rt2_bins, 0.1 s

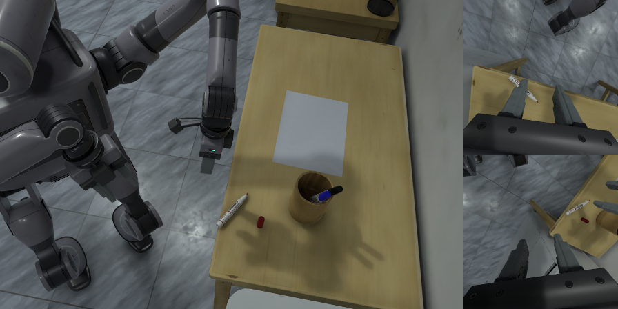R 351 89 270, 18 25 -95, -1 97 25, 44. L 340 311 168, -2 -12 -99, -78 63 -6, 44. Camera 792 10 1014, -43 35 -83, 57 82 6

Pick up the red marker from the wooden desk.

0 129 130 128 132 126 128 135 134 128 122 125 130 142 135
